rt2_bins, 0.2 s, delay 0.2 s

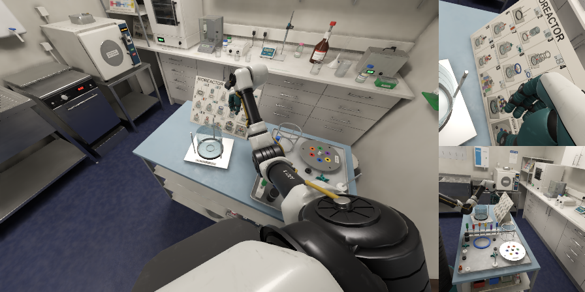R 581 -363 239, -11 6 -99, 99 -3 -11, 26, tips 15 26 124, 21 67 125, 4 68 125, -13 68 122, -28 70 109. Base. Head -25 50. Camera 63 -37 688, 58 -27 -77, -42 -91 0

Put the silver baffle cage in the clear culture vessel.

0 114 90 122 127 125 105 186 128 128 128 128 128 128 128 128 128 128 128 128 128 128 128 128 128 128 128 128
